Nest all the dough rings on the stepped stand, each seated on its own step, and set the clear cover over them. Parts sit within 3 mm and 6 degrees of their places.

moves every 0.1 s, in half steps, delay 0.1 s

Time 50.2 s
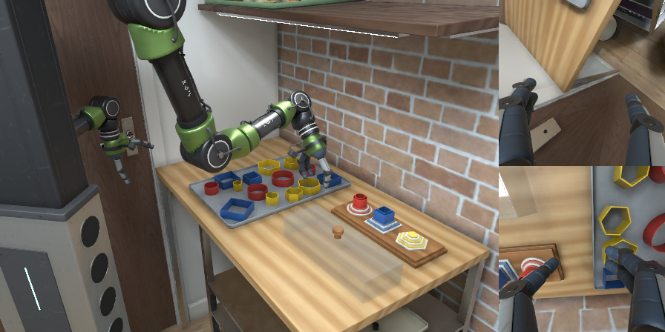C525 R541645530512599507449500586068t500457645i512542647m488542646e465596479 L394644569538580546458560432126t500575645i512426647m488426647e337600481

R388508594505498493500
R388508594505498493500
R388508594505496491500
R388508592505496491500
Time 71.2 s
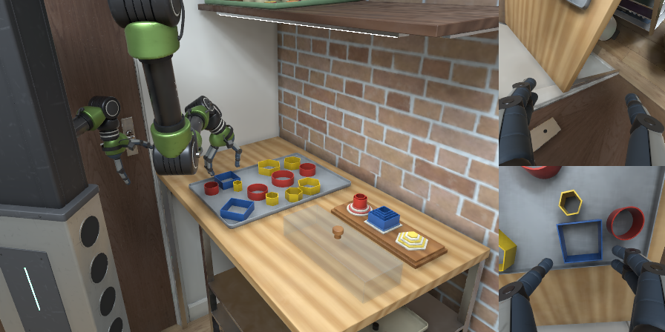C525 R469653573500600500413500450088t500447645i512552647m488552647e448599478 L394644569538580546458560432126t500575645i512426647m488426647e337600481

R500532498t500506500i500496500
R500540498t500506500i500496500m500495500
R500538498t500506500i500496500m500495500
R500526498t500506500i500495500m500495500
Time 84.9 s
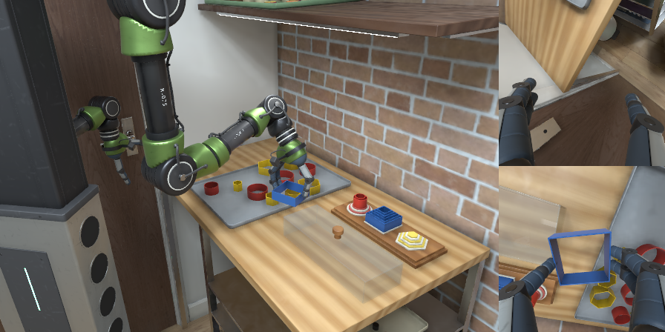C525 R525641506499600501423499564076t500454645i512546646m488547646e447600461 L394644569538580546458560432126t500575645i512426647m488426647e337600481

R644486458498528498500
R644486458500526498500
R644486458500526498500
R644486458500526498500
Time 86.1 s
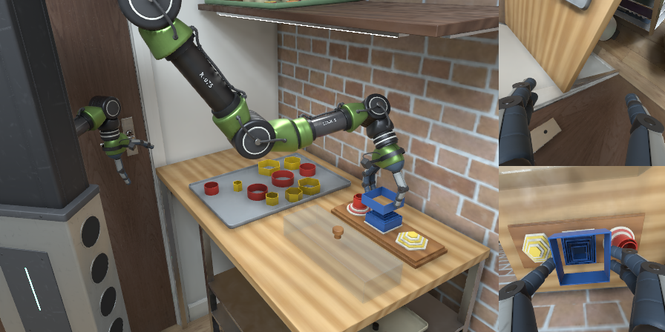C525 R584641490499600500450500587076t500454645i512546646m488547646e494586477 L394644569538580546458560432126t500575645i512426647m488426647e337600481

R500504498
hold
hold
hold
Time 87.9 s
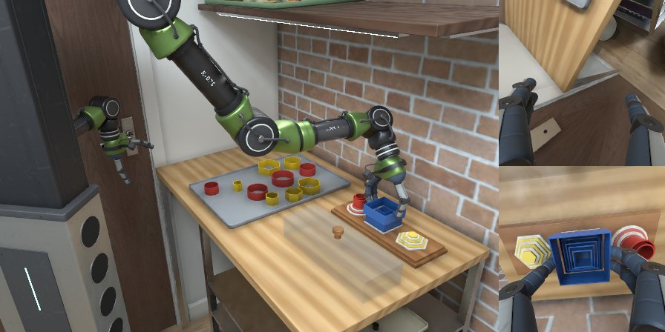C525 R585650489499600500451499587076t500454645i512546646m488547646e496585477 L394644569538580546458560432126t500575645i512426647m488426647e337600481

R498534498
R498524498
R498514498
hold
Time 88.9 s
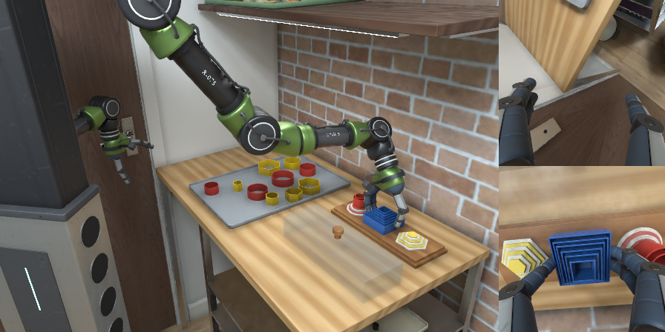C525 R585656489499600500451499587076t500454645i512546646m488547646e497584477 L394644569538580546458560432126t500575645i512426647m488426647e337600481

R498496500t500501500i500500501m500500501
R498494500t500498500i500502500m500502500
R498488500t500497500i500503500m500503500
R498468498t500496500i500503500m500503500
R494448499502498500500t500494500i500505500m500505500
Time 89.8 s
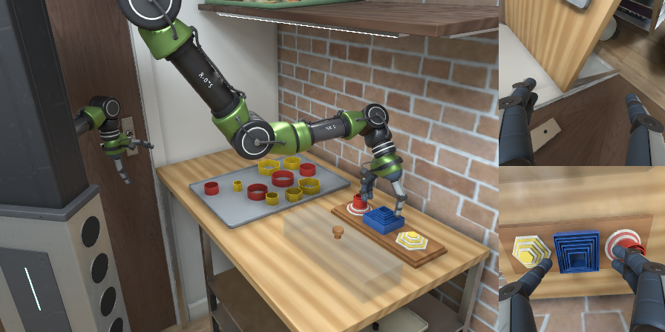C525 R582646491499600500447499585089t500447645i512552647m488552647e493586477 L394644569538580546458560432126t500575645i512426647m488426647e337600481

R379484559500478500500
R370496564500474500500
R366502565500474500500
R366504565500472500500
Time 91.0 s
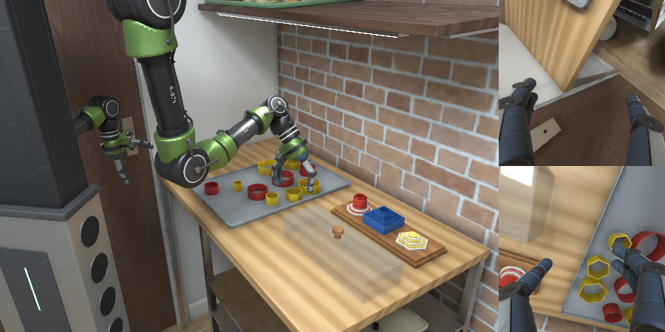C525 R523645521500600500416501555089t500447645i512552647m488552647e453600467 L394644569538580546458560432126t500575645i512426647m488426647e337600481

R366506565500468502500
R366508565500470502500
R366506565502470502500
R366506565502470502500
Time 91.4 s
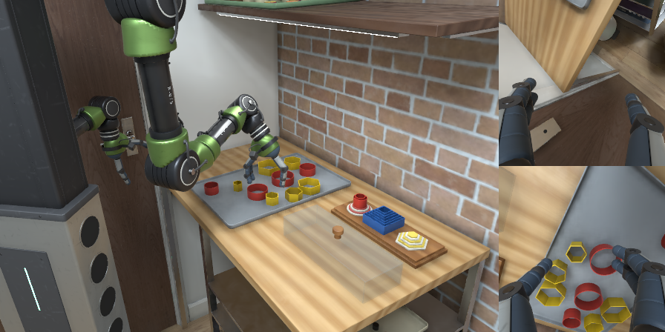C525 R502646532500600499408500540089t500447645i512552647m488552647e448600463 L394644569538580546458560432126t500575645i512426647m488426647e337600481

R366506565502472502500
R366506567500472502500
R366508567500474502500
R366508567500476502500
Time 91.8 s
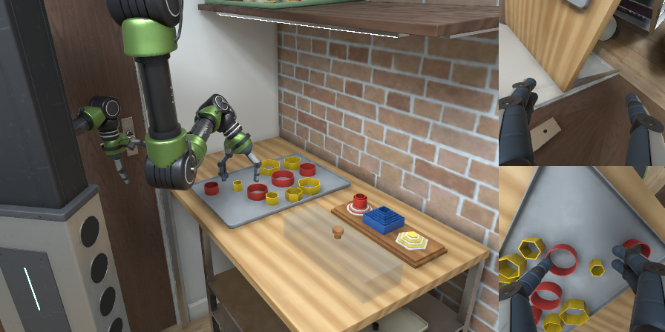C525 R481648542500600499403500525089t500447645i512552647m488552647e447600462 L394644569538580546458560432126t500575645i512426647m488426647e337600481

R375512562500478502500
R392518553500482502500
R421524539502486502500
R449528523
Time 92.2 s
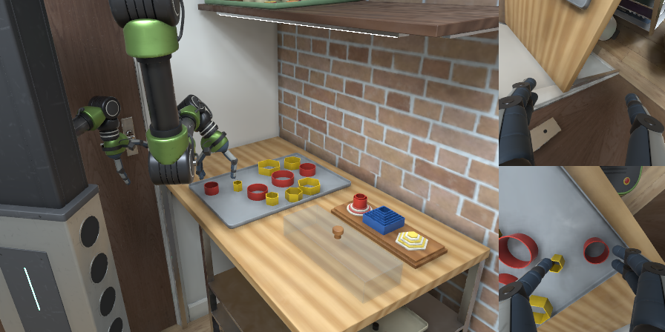C525 R463650552500600499401500514089t500447645i512552647m488552647e447600468 L394644569538580546458560432126t500575645i512426647m488426647e337600481

R473522512
R488512504500498500500
hold
hold
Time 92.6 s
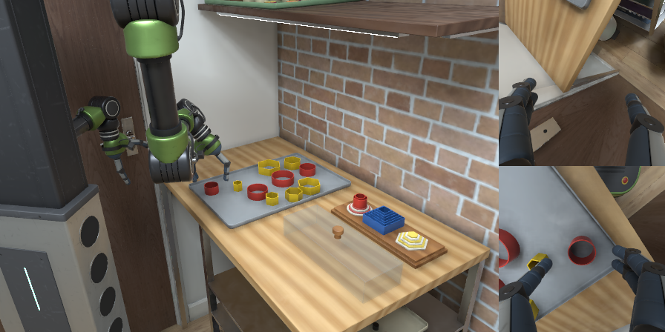C525 R458653554500600500401500511089t500447645i512552647m488552647e446600470 L394644569538580546458560432126t500575645i512426647m488426647e337600481

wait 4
R502500498
R504500497
hold
hold
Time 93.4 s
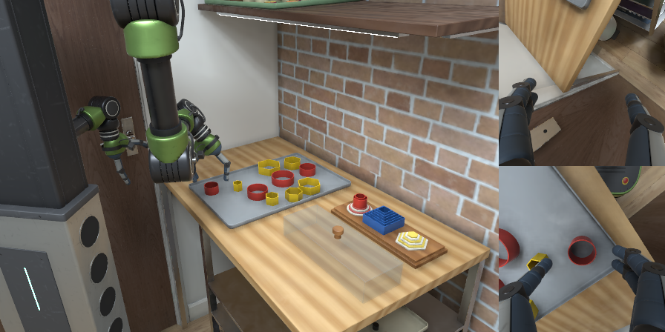C525 R458653554500600500401500511089t500447645i512552647m488552647e446600470 L394644569538580546458560432126t500575645i512426647m488426647e337600481

hold
R500502498t500505500i500496500m500496500
R500506498t500506500i500495500m500495500
R500508498m500495500
R500508498t500506500i500495500m500495500
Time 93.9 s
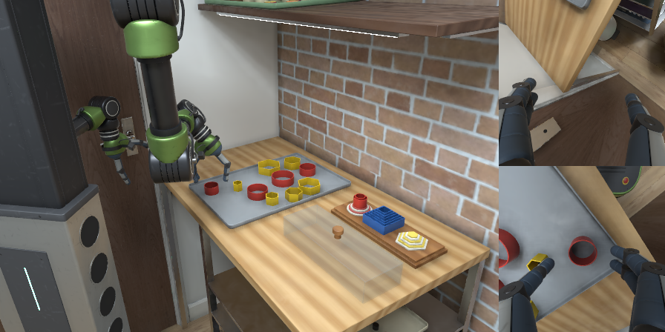C525 R458654554500600500401500511081t500451645i512549647m488549647e446600470 L394644569538580546458560432126t500575645i512426647m488426647e337600481

R500508498t500506500i500495500m500495500
R500508498i500495500m500495500
R500510498t500505500i500495500m500495500
R500514498t500505500i500495500m500495500
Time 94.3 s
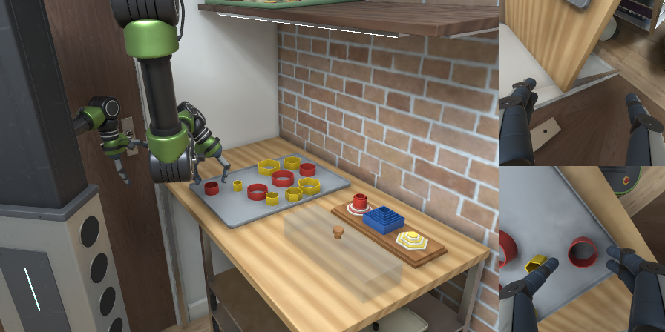C525 R458655554500600500401500511070t500457645i512544647m488543647e446600470 L394644569538580546458560432126t500575645i512426647m488426647e337600481

R500518498t500505500i500495500m500495500
R500520498t500505500i500495500m500495500
R500520498t500505500i500495500m500495500
R500520498t500505500i500495500m500495500
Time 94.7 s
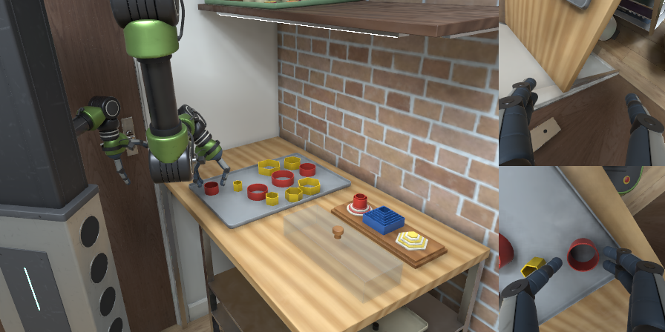C525 R458658554500600500401500511059t500463645i512538647m488538647e446600470 L394644569538580546458560432126t500575645i512426647m488426647e337600481

Rt500505500i500495500m500495500
Rt500505500i500495500m500495500
Rt500505500i500495500m500495500
Rt500505500i500495500m500495500
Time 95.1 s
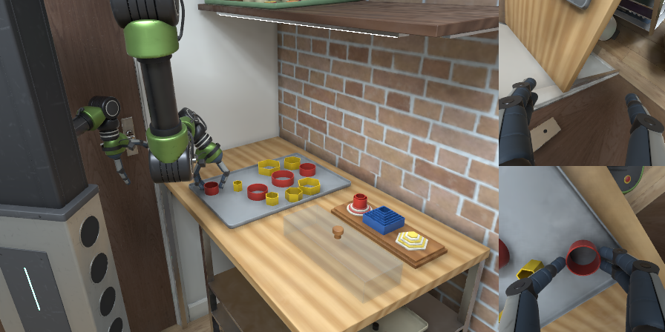C525 R458660554500600500401500511048t500468645i512533647m488533647e446600470 L394644569538580546458560432126t500575645i512426647m488426647e337600481

R500500498t500499500i500499500m500495500
R500496498t500503499i500498499m500498499
R500476498t500507499i500495499m500496499
R505452495t500511498i500494499m500495499
R532436485t500509498i500494499m500494499
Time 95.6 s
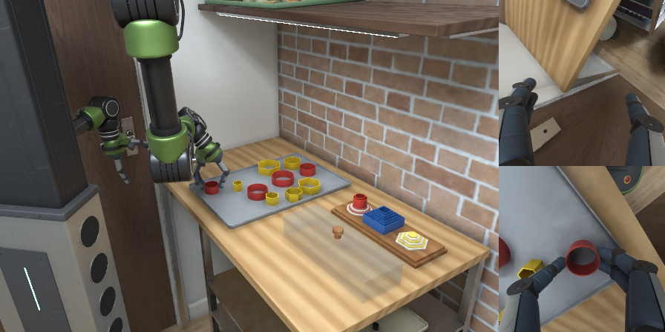C525 R458659554500600500401500511045t500470645i512531647m488531647e446600470 L394644569538580546458560432126t500575645i512426647m488426647e337600481

R567434473t500509498i500492499m500493499
R601448460
R622464451
R634478447
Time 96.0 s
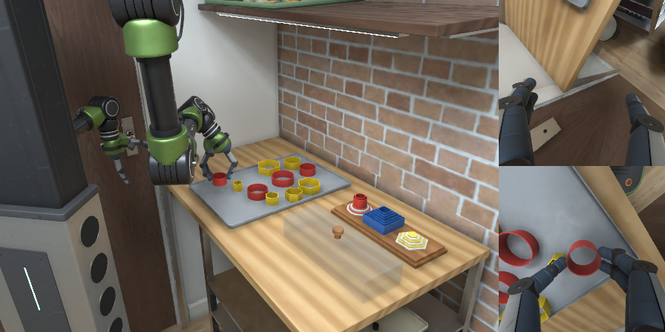C525 R469650551500600500401500511044t500471645i512532647m488531647e447600467 L394644569538580546458560432126t500575645i512426647m488426647e337600481

R636484445
R638486445
R638486445
R638486445
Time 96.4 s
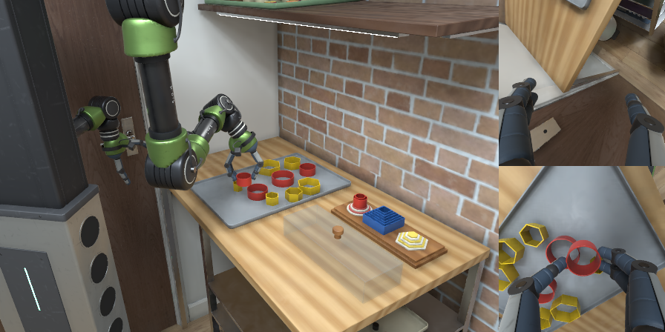C525 R490647542499600500401499511044t500471645i512532647m488531647e447600463 L394644569538580546458560432126t500575645i512426647m488426647e337600481

R638486445
R638486445
R640486444
R640486444
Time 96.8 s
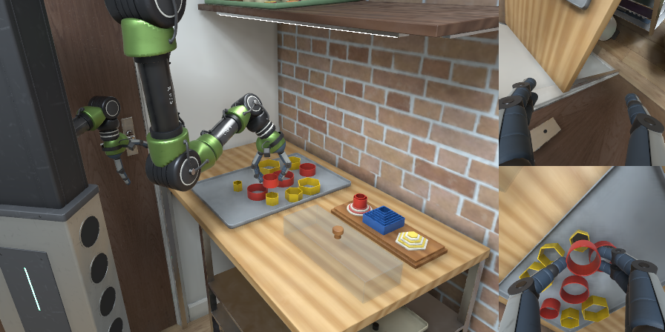C525 R511645534499600500401499511044t500471645i512532647m488531647e448600463 L394644569538580546458560432126t500575645i512426647m488426647e337600481

R638486445
R638484445
R638486445
R638484445
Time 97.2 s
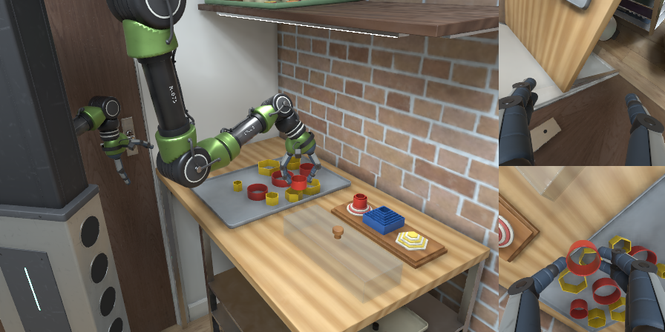C525 R533643526499600500401499511044t500471645i512532647m488531647e454600468 L394644569538580546458560432126t500575645i512426647m488426647e337600481

R638484445
R638484445
R636486445
R626490448
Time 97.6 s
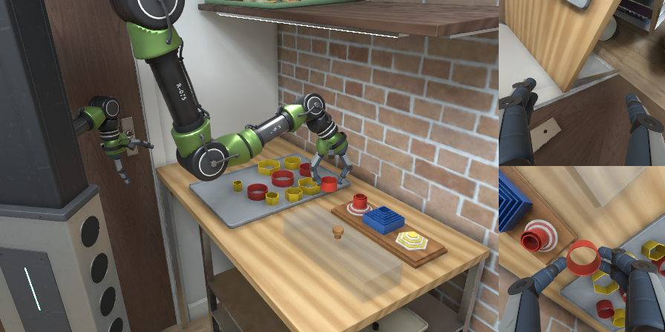C525 R555641517499600500401499511044t500471645i512532647m488531647e464598472 L394644569538580546458560432126t500575645i512426647m488426647e337600481

R611496454
R582506464
R553512477
R526512486
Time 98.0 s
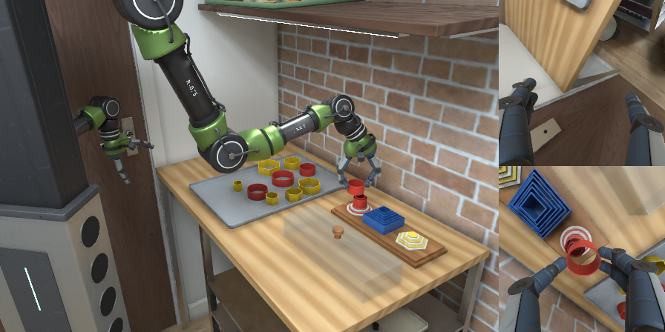C525 R572641511499600500401499511044t500471645i512532647m488531647e476594475 L394644569538580546458560432126t500575645i512426647m488426647e337600481

hold
hold
hold
hold
hold
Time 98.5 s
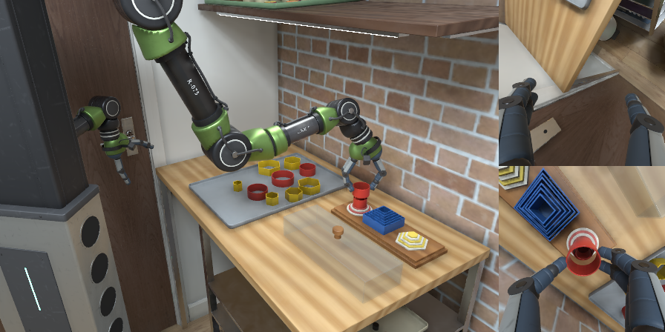C525 R574643510500600500401500511044t500471645i512532647m488531647e479593475 L394644569538580546458560432126t500575645i512426647m488426647e337600481

hold
hold
R496498499
R494496499
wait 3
R498514500500500502500
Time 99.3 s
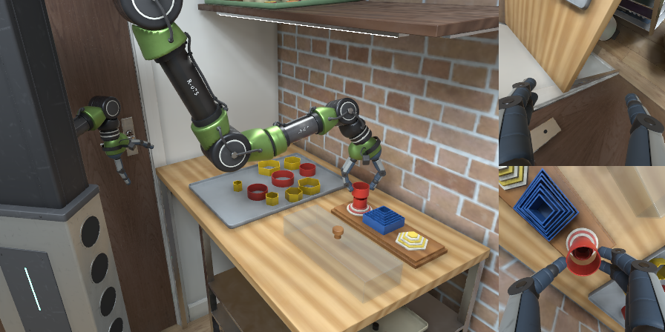C525 R574643510500600500401500511044t500471645i512532647m488531647e478593475 L394644569538580546458560432126t500575645i512426647m488426647e337600481

R500532500498500502500
R500548500
R498552498
R498544498
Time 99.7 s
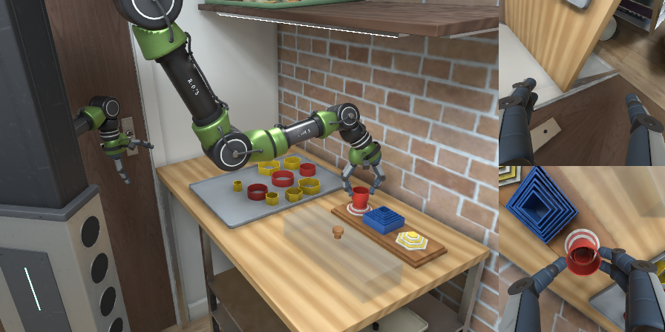C525 R574648510499600499401499511044t500471645i512532647m488531647e479593476 L394644569538580546458560432126t500575645i512426647m488426647e337600481

R498532498
hold
R498508498
hold
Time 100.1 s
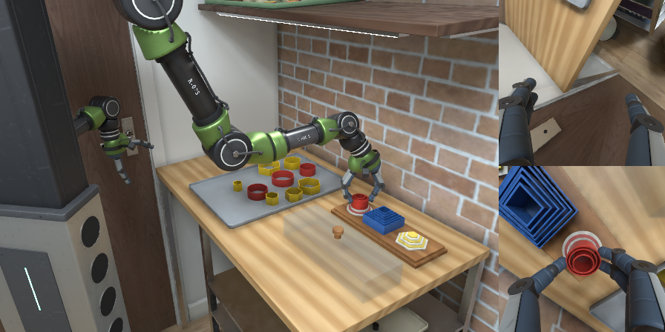C525 R574653510499600499401499511044t500471645i512531647m488531647e479593476 L394644569538580546458560432126t500575645i512426647m488426647e337600481

hold
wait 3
R498496498t500504499i500496499m500496499
R498494498t500501500i500499500m500499500
Rt500499500i500502500m500502500
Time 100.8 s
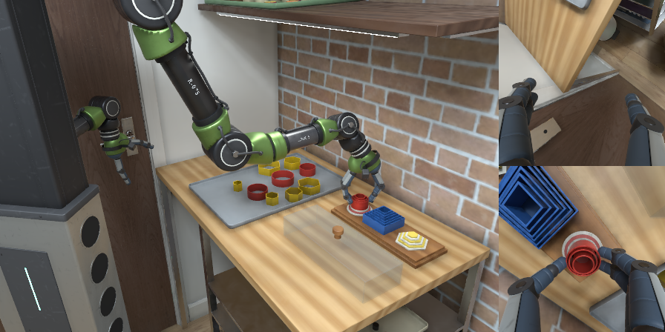C525 R574653510499600499401499511044t500470645i512532647m488531647e479593476 L394644569538580546458560432126t500575645i512426647m488426647e337600481

R496490499t500497500i500503500m500503500
R494470501500498500500t500496500i500504500m500504500
R486450504502496500500t500496500i500504500m500504500
R456442520502490500500t500496500i500502500
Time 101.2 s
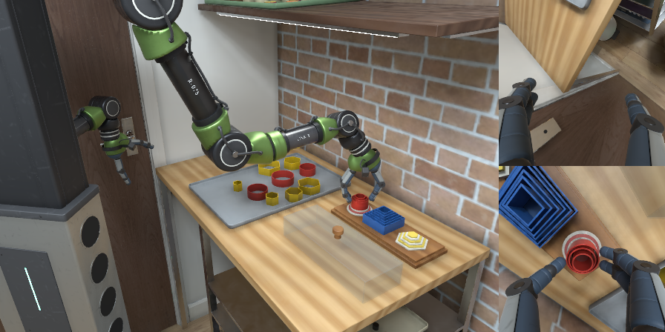C525 R574651510499600499401499511051t500467645i512535647m488534647e479593476 L394644569538580546458560432126t500575645i512426647m488426647e337600481

R418450537504484499500m500501500
R388468554504478499500
R371486560506474499500
R365498563506472501500
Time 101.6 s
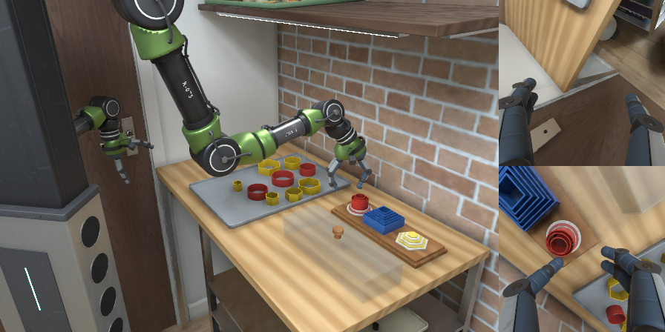C525 R562644516500600501400499502055t500464645i512536647m488536647e472596474 L394644569538580546458560432126t500575645i512426647m488426647e337600481

R363506563506470501500
R364508565506470501500
R364510565508468501500
R366510565508468503500
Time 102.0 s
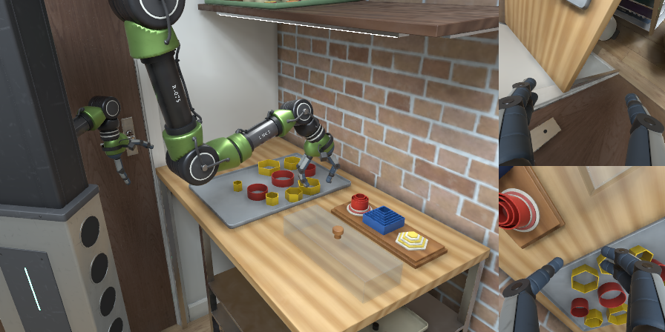C525 R541645527499600503401500486055t500464645i512536647m488536647e458599470 L394644569538580546458560432126t500575645i512426647m488426647e337600481

R363510563508468503500
R364508565508468503500
R364508565506468503500
R366508565506468503500
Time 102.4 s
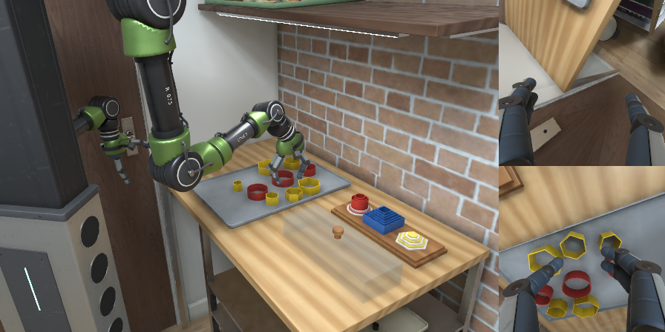C525 R520647537498600507405500469055t500464645i512536647m488536647e449600464 L394644569538580546458560432126t500575645i512426647m488426647e337600481

R366510565506468503500
R365510563507470505500
R365510563507472505500
R375512560506476503500
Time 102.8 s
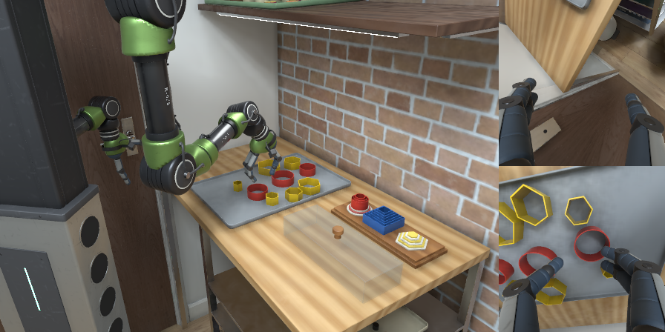C525 R500648548495599509411500454055t500464645i512536647m488536647e446600459 L394644569538580546458560432126t500575645i512426647m488426647e337600481

R390518551505480503500
R418524537505484503500
R447526523
R473522512502494502500
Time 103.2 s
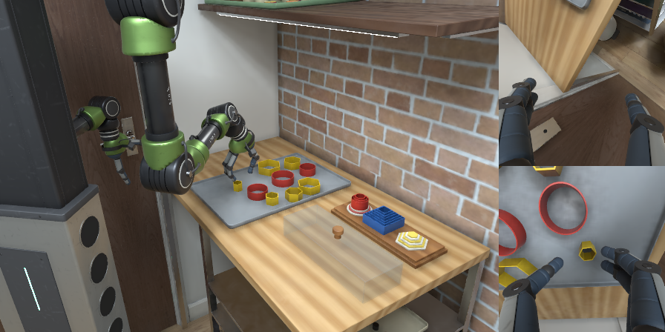C525 R483651556493599511417500444055t500464645i512536647m488536647e446600458 L394644569538580546458560432126t500575645i512426647m488426647e337600481

hold
hold
hold
hold
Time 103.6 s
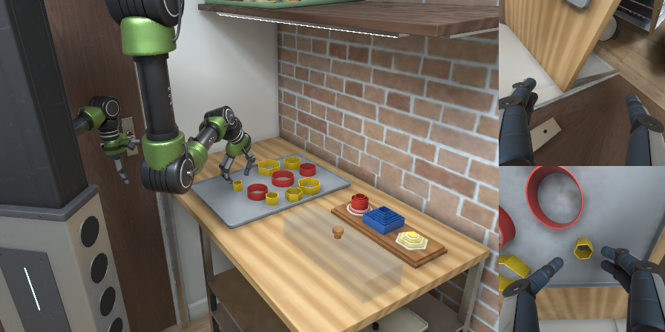C525 R481654557492599511418500443055t500464645i512536647m488536647e446600458 L394644569538580546458560432126t500575645i512426647m488426647e337600481

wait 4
R502498498
hold
hold
hold
R500508498t500504500i500496500m500496500
R500516498t500512500i500488500m500488500
R499526496i500488500m500488500
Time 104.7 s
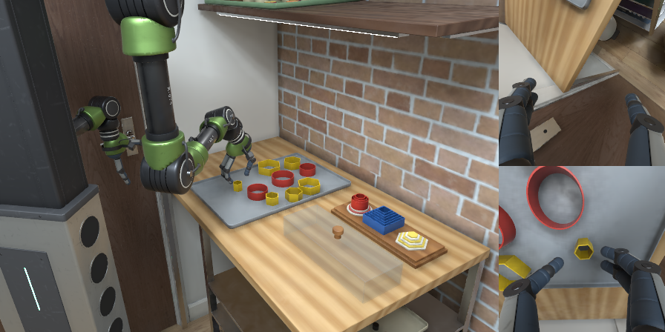C525 R481654557492599511418500443052t500465645i512535647m488534647e446600458 L394644569538580546458560432126t500575645i512426647m488426647e337600481

R499530496t500512500i500487500m500487500
R499532496t500502499i500498499m500498499
R498528498t500505499i500495499m500496499
R498518498t500501500i500499500m500499500
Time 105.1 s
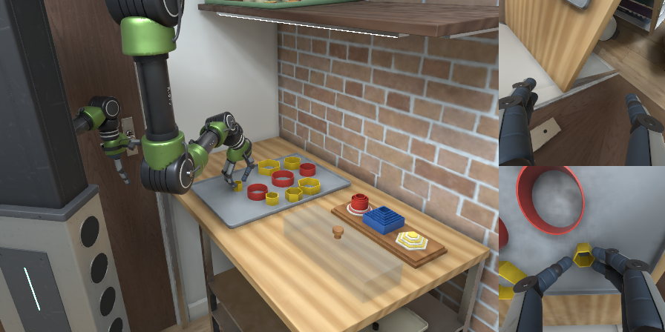C525 R481659557492599511418500443030t500476645i512523647m488523646e446600458 L394644569538580546458560432126t500575645i512426647m488426647e337600481

Rt500504500i500496500m500496500
Rt500506499i500495499m500494499
R500502498t500508498i500493498m500493498
hold
Rt500508497i500493498m500493498
hold
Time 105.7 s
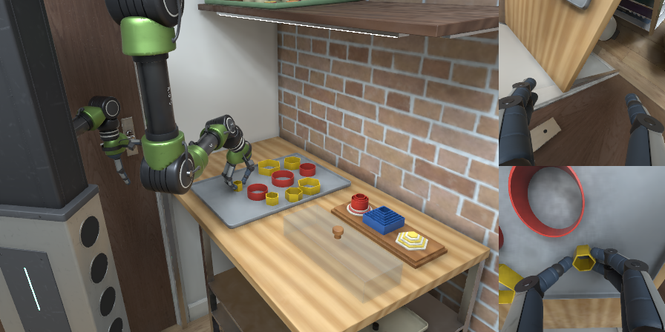C525 R481661557492599511418500443025t500479645i512521646m488521646e446600458 L394644569538580546458560432126t500575645i512426647m488426647e337600481

R500496498
R500474498t500507498
R503450495500502500500
R529434476500512500500
R558434454500522500500
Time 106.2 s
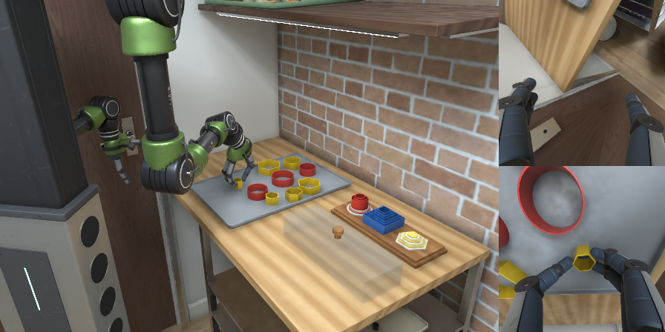C525 R482657557492599511417500443025t500479645i512521646m488521646e446600458 L394644569538580546458560432126t500575645i512426647m488426647e337600481

R587450429500532500500
R606466417500538500500
R613478410500542500500
R616484407500544498500
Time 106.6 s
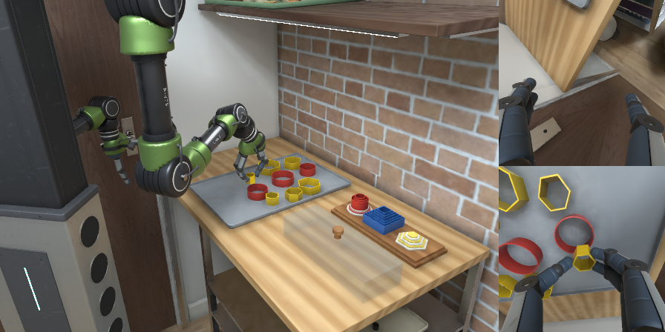C525 R495649546493599513409499458025t500479645i512521646m488521646e444600455 L394644569538580546458560432126t500575645i512426647m488426647e337600481

R618486405500548498500
R618488405498550498500
R618488405498552498500
R616488407498552498500
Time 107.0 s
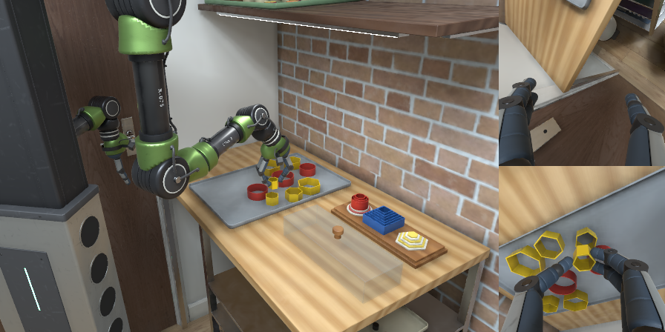C525 R513647532497599514402499482025t500479645i512521646m488521646e442600455 L394644569538580546458560432126t500575645i512426647m488426647e337600481

R615488409500552498500
R615488409500552498500
R613488412500552498500
R613488410498552500500
